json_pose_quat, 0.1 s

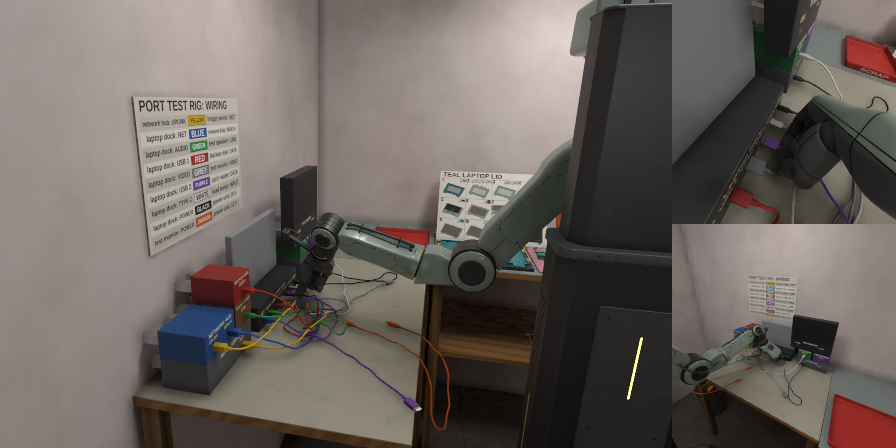R 201 677 19, -17 37 -91, 99 2 -17, 0, tips 21 47 129, 25 64 132, 8 54 76, -13 51 67. Base. Camera -871 313 545, 94 23 -27, 24 -97 1
{"arm": {"position": [0.201, 0.677, 0.019], "rotation": [0.194, -0.695, -0.689, -0.072], "gripper": 0.000, "thumb": [0.021, 0.047, 0.129], "index": [0.025, 0.064, 0.132], "middle": [0.008, 0.054, 0.076], "ring": [-0.013, 0.051, 0.067]}, "base": [0.000, 0.000, 0.000]}

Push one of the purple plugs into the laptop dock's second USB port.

{"arm": {"position": [0.201, 0.678, 0.019], "rotation": [0.196, -0.694, -0.689, -0.073], "thumb": [0.023, 0.056, 0.124], "index": [0.027, 0.054, 0.126], "ring": [-0.013, 0.050, 0.068]}}
